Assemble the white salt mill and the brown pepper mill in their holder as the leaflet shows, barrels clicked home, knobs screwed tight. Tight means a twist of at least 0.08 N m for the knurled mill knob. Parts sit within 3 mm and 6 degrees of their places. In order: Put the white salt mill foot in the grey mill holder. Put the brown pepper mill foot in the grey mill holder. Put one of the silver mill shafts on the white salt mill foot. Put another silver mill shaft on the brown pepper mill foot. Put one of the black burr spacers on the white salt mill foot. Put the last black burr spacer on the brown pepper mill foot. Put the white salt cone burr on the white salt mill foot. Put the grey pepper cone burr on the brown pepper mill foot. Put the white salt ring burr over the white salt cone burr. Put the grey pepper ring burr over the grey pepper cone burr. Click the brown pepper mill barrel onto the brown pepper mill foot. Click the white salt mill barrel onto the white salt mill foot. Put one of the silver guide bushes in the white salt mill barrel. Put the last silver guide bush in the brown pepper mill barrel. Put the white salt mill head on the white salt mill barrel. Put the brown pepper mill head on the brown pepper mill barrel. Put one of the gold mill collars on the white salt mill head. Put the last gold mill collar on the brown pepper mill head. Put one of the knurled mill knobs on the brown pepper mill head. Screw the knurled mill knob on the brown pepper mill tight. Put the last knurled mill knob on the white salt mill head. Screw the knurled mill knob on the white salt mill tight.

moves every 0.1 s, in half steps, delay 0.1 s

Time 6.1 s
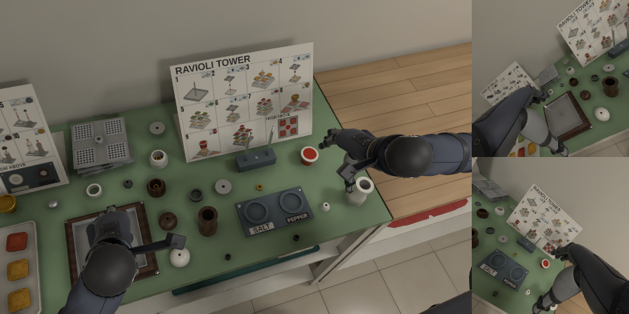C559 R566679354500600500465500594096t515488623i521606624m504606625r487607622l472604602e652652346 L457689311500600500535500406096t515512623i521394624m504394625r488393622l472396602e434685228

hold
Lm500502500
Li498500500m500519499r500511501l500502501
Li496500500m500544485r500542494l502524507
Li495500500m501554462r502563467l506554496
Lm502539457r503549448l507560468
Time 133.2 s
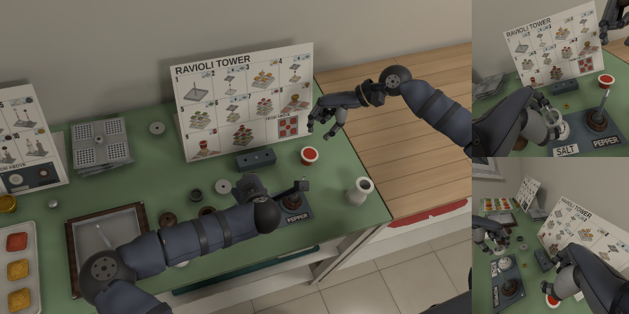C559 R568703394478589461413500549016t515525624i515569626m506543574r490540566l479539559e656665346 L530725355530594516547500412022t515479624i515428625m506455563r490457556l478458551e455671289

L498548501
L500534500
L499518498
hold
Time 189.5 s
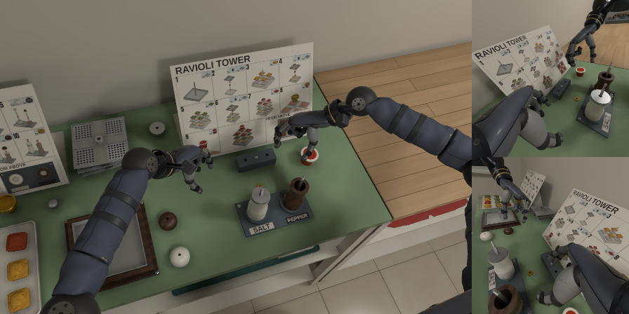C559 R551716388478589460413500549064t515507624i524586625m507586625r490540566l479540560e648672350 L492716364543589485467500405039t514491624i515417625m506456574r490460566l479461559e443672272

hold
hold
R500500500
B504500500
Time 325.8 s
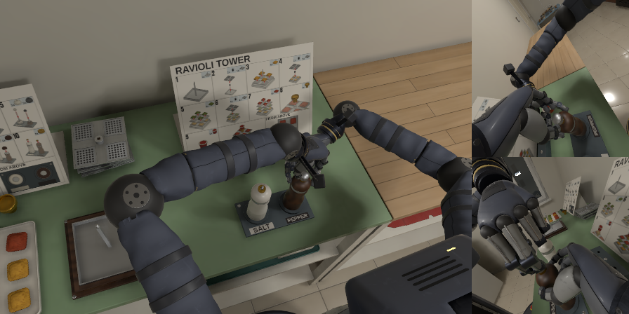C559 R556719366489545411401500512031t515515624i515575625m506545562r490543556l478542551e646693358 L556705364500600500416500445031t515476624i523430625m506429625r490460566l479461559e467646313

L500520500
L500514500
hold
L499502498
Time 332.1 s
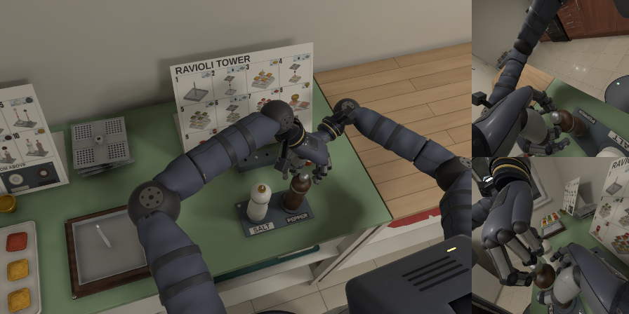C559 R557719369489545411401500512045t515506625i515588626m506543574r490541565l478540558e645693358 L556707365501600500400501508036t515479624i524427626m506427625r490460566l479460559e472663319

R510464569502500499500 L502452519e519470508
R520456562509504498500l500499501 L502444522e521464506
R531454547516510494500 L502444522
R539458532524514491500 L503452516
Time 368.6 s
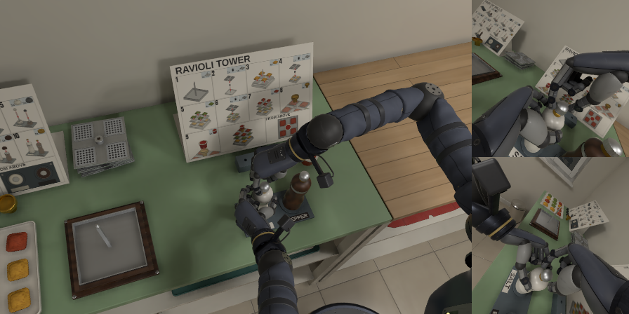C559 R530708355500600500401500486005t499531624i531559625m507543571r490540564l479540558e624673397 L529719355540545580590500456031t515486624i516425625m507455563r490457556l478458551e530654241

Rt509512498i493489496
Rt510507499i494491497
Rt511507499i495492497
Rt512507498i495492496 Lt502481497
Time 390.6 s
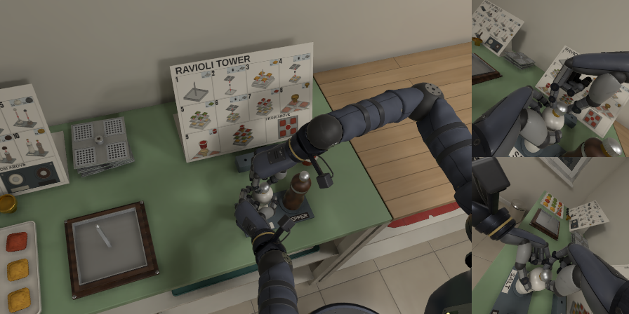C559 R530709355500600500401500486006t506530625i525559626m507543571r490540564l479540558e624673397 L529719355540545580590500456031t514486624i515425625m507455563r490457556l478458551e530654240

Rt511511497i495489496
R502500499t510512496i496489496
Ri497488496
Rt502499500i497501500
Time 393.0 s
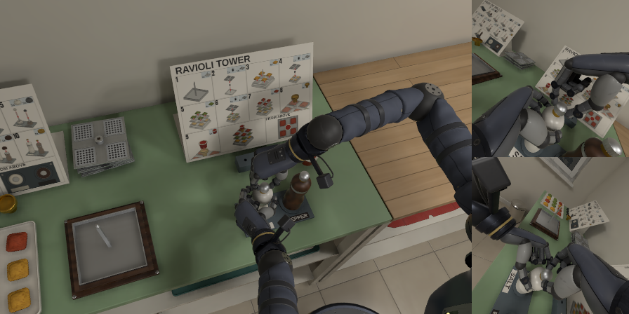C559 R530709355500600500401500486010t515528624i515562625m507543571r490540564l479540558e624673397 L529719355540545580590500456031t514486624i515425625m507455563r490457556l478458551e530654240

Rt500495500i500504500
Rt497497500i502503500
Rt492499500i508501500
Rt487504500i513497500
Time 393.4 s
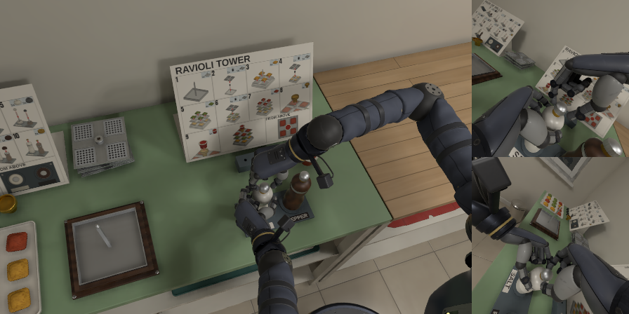C559 R530709355500600500401500486016t514523624i517567625m507543571r490540564l479540558e624673397 L529719355540545580590500456031t514486624i515425625m507455563r490457556l478458551e530654240

Rt486507500i513493500
Rt492508500i507492500
Rt501510500i500491499
Rt508512499i494488497
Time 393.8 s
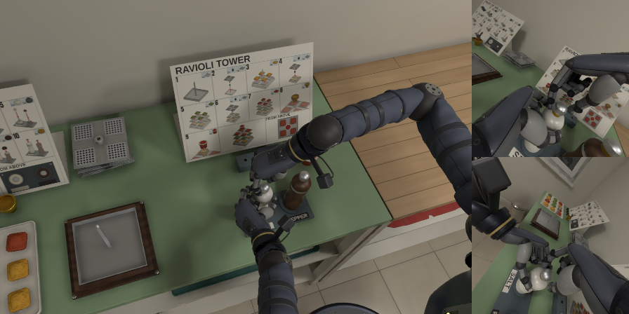C559 R530709355500600500401500486006t499530624i531559625m507543571r490540564l479540558e624673397 L529719355540545580590500456031t514486624i515425625m507455563r490457556l478458551e530654240

Rt510512498i493488496
Rt510506499i494491497
Rt511506499i494492497
R500500500i494491496
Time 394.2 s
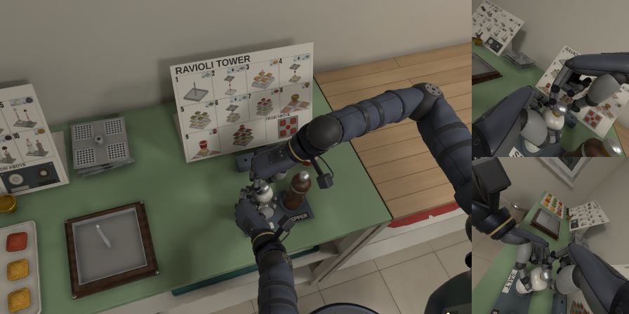C559 R530709355500600500401500486002t503533624i528557625m507543571r490540564l479540558e624673397 L529719355540545580590500456031t514486624i515425625m507455563r490457556l478458551e530654240

Rt511508498i494491496
Rt511509497i493491495
Rt512510497
Ri494489496
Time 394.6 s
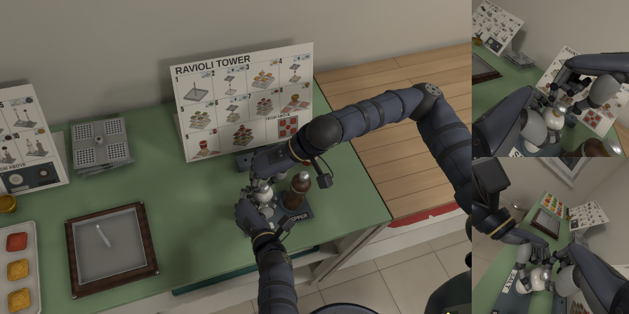C559 R530709355500600500401500486008t508529624i522561625m507543571r490540564l479540558e624673397 L529719355540545580590500456031t514486624i515425625m507455563r490457556l478458551e530654240

Rt509513496i496489496
Rt508513496
Rt502498499i499502500
Rt500495499i500505500
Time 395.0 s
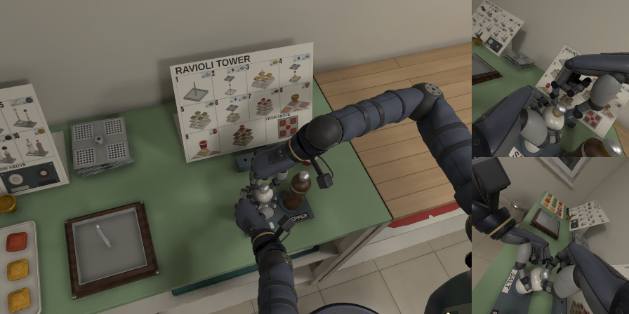C559 R530709355500600500401500486010t516528625i515562625m507543571r490540564l479540558e624673397 L529719355540545580590500456031t514486624i515425625m507455563r490457556l478458551e530654240

Rt498496500i501504500
Rt493498500i505502500
Rt488502500i511498500
Rt486506500i514494500
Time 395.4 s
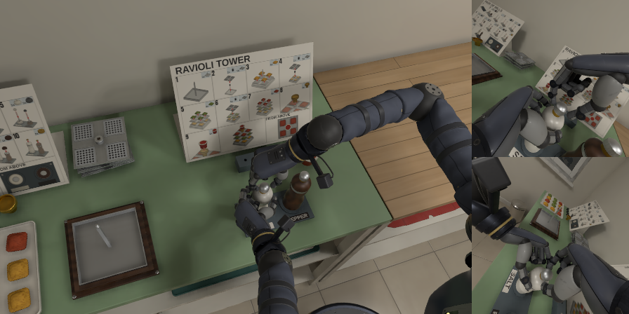C559 R530709355500600500401500486016t511523624i519566625m507543571r490540564l479540558e624673397 L529719355540545580590500456031t514486624i515425625m507455563r490457556l478458551e530654240

Rt490508500i510492500
Rt497509500i502492499
Rt505511499i495490497
Rt509512498i493488496
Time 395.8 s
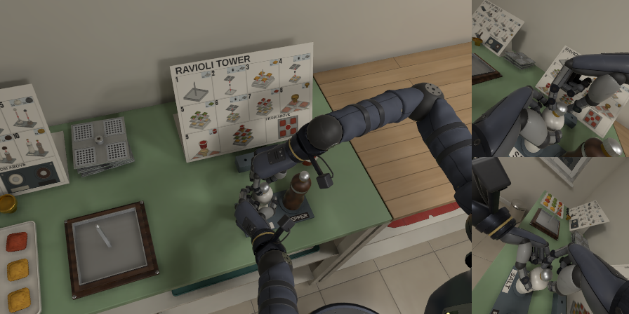C559 R530709355500600500401500486003t500533624i530558625m507543571r490540564l479540558e624673397 L529719355540545580590500456031t514486624i515425625m507455563r490457556l478458551e530654240

Rt511507499i495491497
Ri495491497
Rt510507499i494491497
Rt511508498i494491496
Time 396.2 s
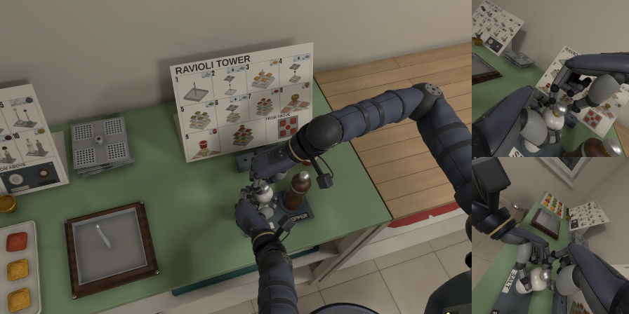C559 R530709355500600500401500486003t504533624i528558625m507543571r490540564l479540558e624673397 L529719355540545580590500456031t514486624i515425625m507455563r490457556l478458551e530654240

Rt511508498i494491496
Rt512509497i494490495
Rt511511497i494490496
Rt510512496i495489496
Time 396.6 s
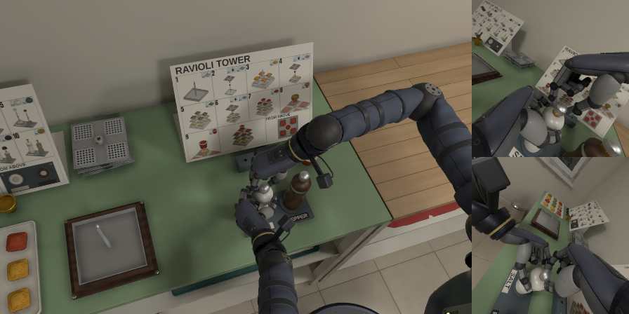C559 R530709355500600500401500486008t509529624i521561625m507543571r490540564l479540558e624673397 L529719355540545580590500455031t514486624i515425625m507455563r490457556l478458551e530654240

Rt508513496
Rt503499500i498501500
Rt501497500i499504500
Rt500496500i500505500
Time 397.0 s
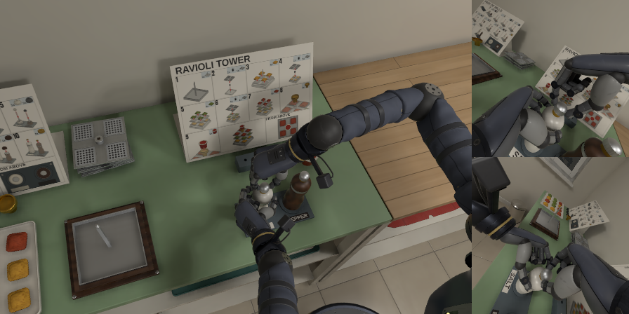C559 R530709355500600500401500486012t515526625i516563625m507543571r490540564l479540558e624673397 L529719355540545580590500456031t514486624i515425625m507455563r490457556l478458551e530654240

Rt497497500i503503500
Rt491500500i509500500
Rt486504500i513495500
Rt487507500i513493500
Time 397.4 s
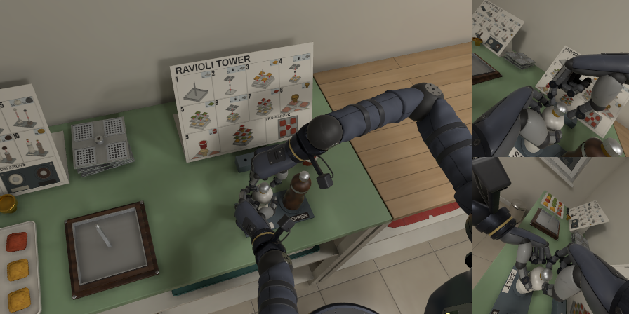C559 R530709355500600500401500486016t509524625i522566625m507543571r490540564l479540558e624673397 L529719355540545580590500456031t514486624i515425625m507455563r490457556l478458551e530654240

Rt494508499i506492499
Rt502510499i498490498
Rt509512499i493488497
Rt510511498i493488496
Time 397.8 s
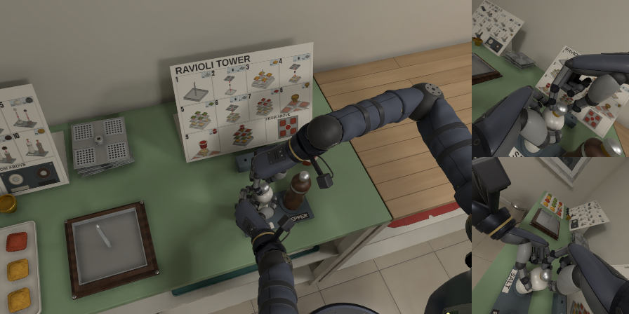C559 R530709355500600500401500486001t501534624i530556625m507543571r490540564l479540558e624673397 L529719355540545580590500456031t514486624i515425625m507455563r490457556l478458551e530654240

Rt510507500i494491497
Rt510506499i494492496
Rt511507499
Rt511508498i494491496
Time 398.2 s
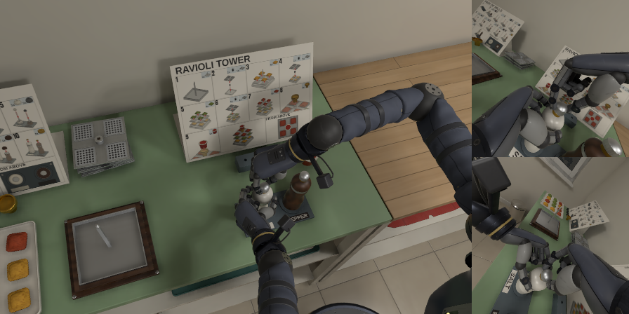C559 R530709355500600500401500486004t504532625i526558625m507543571r490540564l479540558e624673397 L529719355540545580590500456031t514486624i515425625m507455563r490457556l478458551e530654240

Rt511509497i494491496
Rt511510497i494490496
Rt511512496
Ri497488496
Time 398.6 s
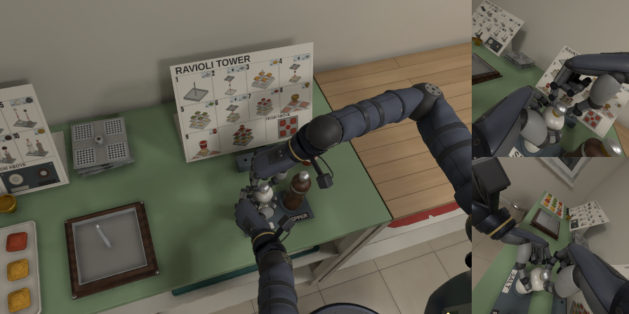C559 R530709355500600500401500486009t510528625i520561625m507543571r490540564l479540558e624673397 L529719355540545580590500456031t514486624i515425625m507455563r490457556l478458551e530654240

Ri498488496
Rt502498500i498503500
Rt500495500i499505500
Rt498496500i501504500
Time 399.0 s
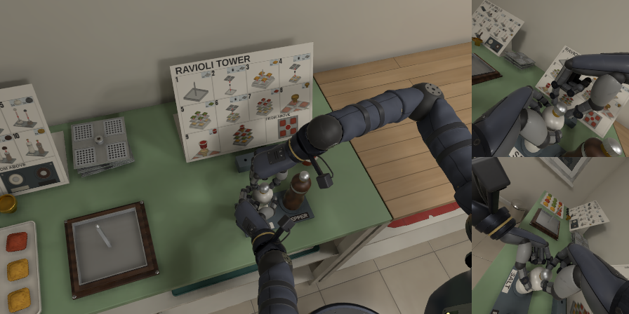C559 R530709355500600500401500486012t515526624i515564625m507543571r490540564l479540558e624673397 L529719355540545580590500456031t514486624i515425625m507455563r490457556l478458551e530654240

Rt493498500i506501500
Rt488503500i512497500
Rt486507500i514494500
Rt491508499i509493499
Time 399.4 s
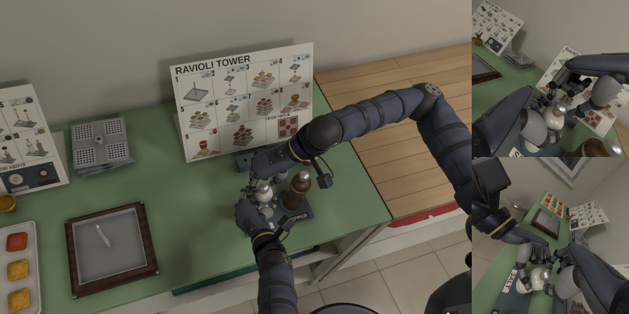C559 R530709355500600500401500486014t505525625i525565626m507543571r490540564l479540558e624673397 L529719355540545580590500456031t514486624i515425625m507455563r490457556l478458551e530654240

Rt499509499i501492498
Rt507511499i495489497
Rt510512499i493488497
Rt510507500i494491498
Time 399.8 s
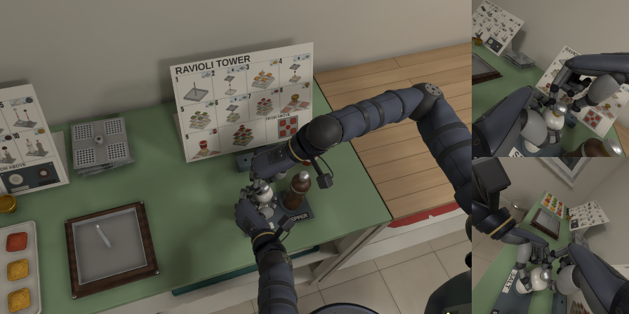C559 R530709355500600500401500486001t502534624i529557624m507543571r490540564l479540558e624673397 L529719355540545580590500456031t514486624i515425625m507455563r490457556l478458551e530654240

Rt510506499
Rt510507498i494491496
R500502500t511508498
Rt511509497i494491495
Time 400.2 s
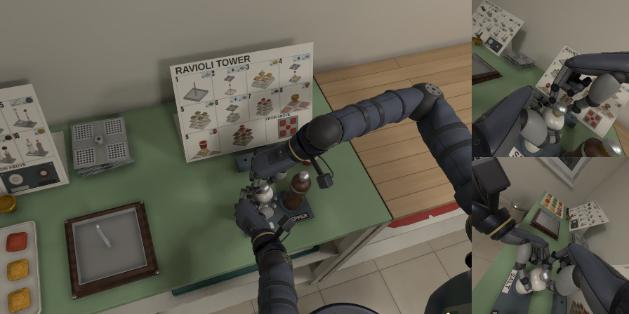C559 R530709355500600500401500486005t505531624i526558626m507543571r490540564l479540558e624673397 L529719355540545580590500456031t514486624i515425625m507455563r490457556l478458551e530654240

Rt511510497i494491496
Rt511511497i494490496
Rt510512496i496489496
hold
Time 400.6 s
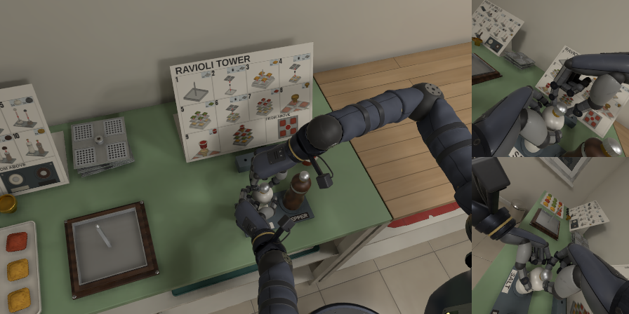C559 R530709355500600500401500486010t512528625i518562625m507543571r490540564l479540558e624673397 L529719355540545580590500456031t514486624i515425625m507455563r490457556l478458551e530654240

Rt502499500i498501500
Rt500496500i499505500
hold
Rt495497500i504503500
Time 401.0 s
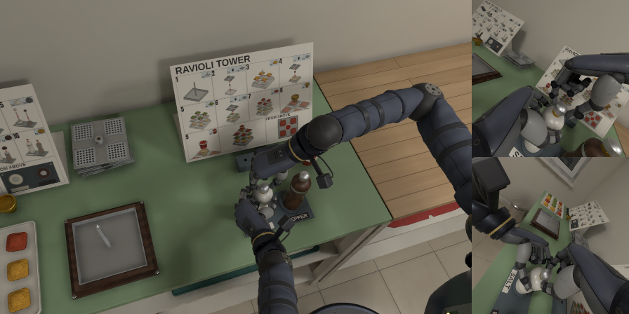C559 R530709355500600500401500486014t515525624i516565625m507543571r490540564l479540558e624673397 L529719355540545580590500456031t514486624i515425625m507455563r490457556l478458551e530654240

Rt490501500i510499500
Rt486505500i514495500
Rt488508500i512493500
Rt495508499i504492499
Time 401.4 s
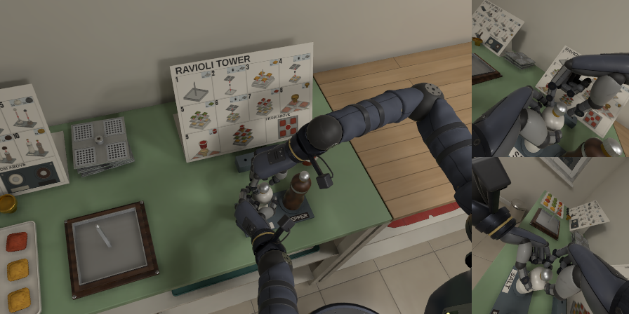C559 R530709355500600500401500486012t503526625i528563625m507543571r490540564l479540558e624673397 L529719355540545580590500456031t514486624i515425625m507455563r490457556l478458551e530654240

Rt504511499i497490498
Rt510512498i493488496
Rt511507500i494490497
Ri494491497
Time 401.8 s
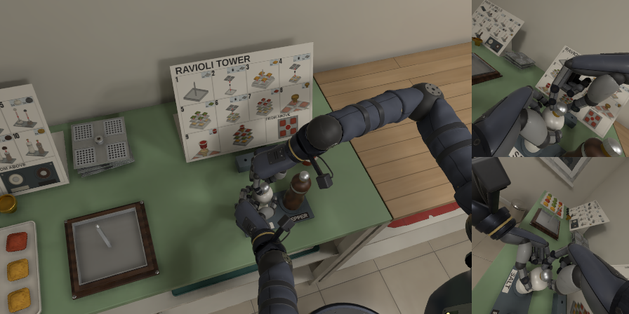C559 R530709355500600500401500486000t502535624i529557625m507543571r490540564l479540558e624673397 L529719355540545580590500456031t514486624i515425625m507455563r490457556l478458551e530654240

Rt510506499i494491497
Rt510507498i494491496
Rt511508498i494491496
Rt511509497i493491495
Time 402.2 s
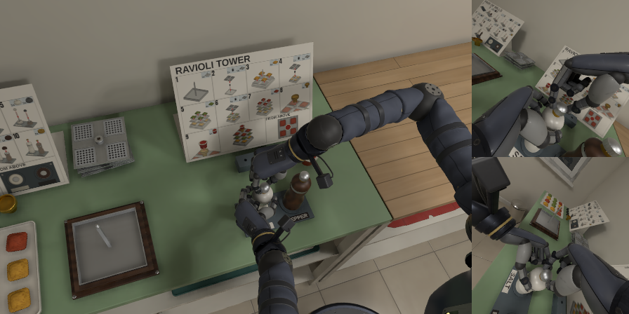C559 R530709355500600500401500486005t505531624i526559625m507543571r490540564l479540558e624673397 L529719355540545580590500456031t514486624i515425625m507455563r490457556l478458551e530654240

Rt511511497
Rt510512496i495489496
Rt509513496
Rt503500499i497500500
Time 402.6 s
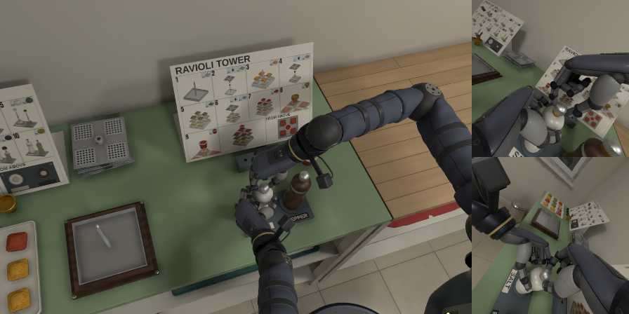C559 R530709355500600500401500486010t513528624i517562625m507543571r490540564l479540558e624673397 L529719355540545580590500456031t514486624i515425625m507455563r490457556l478458551e530654240

Rt501497500i499503500
Rt500495500i500505500
Rt498497500i503503500
Rt492499500i508500500
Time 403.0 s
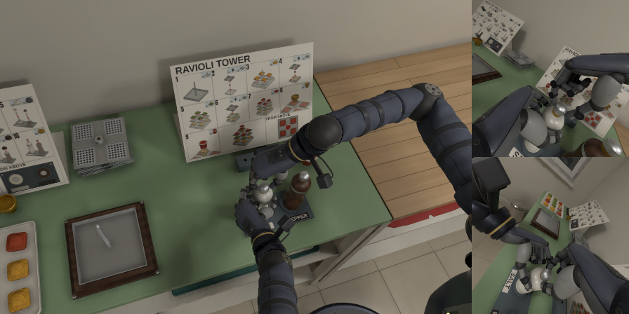C559 R530709355500600500401500486015t515524624i516566625m507543571r490540564l479540558e624673397 L529719355540545580590500456031t514486624i515425625m507455563r490457556l478458551e530654240

Rt487504500i512496500
Rt486507500i512493500
Rt492508499i507493499
Rt501510499i500491498
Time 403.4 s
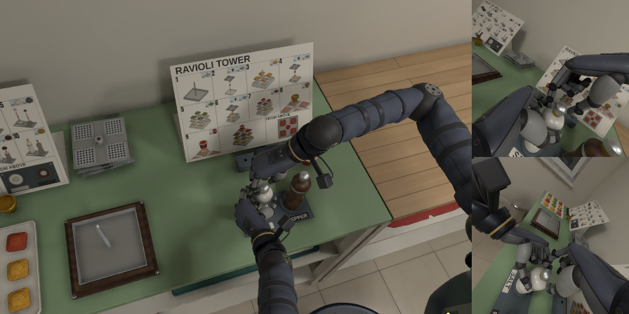C559 R530709355500600500401500486009t500528624i530562625m507543571r490540564l479540558e624673397 L529719355540545580590500456031t514486624i515425625m507455563r490457556l478458551e530654240

Rt508512499i495489497
Rt510512499i493488497
Rt510507500i494491498
Rt510506499
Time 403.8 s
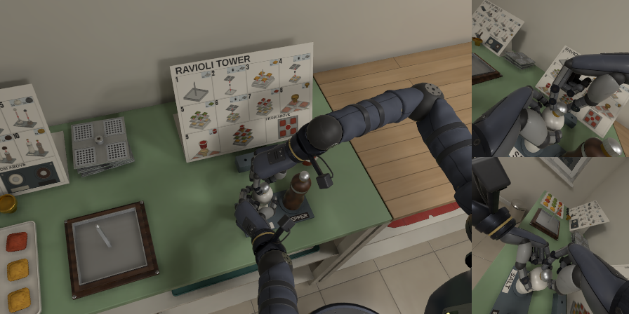C559 R530709355500600500401500486001t502534624i528557625m507543571r490540564l479540558e624673397 L529719355540545580590500456031t514486624i515425625m507455563r490457556l478458551e530654240

Rt511507499i494491496
Rt511508498i494491495
Rt512509497i494491495
Rt512510496i494490495
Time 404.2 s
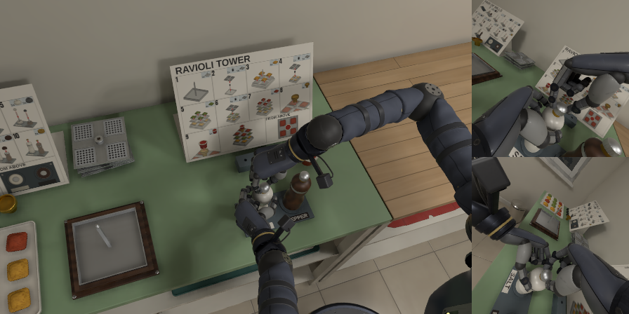C559 R530709355500600500401500486006t506531625i524559625m507543571r490540564l479540558e624673397 L529719355540545580590500456031t514486624i515425625m507455563r490457556l478458551e530654240

Ri494490496
Rt510512496
hold
Rt502499500i498502500
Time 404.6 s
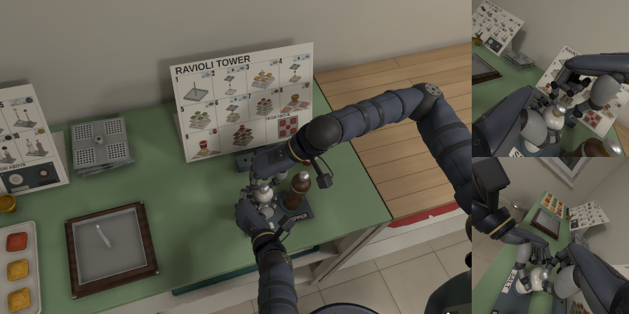C559 R530709355500600500401500486010t514527624i517562625m507543571r490540564l479540558e624673397 L529719355540545580590500456031t514486624i515425625m507455563r490457556l478458551e530654240

Rt500496500i499505500
Rt499496500i500505500
Rt494498500i505502500
Rt489502500i511498500
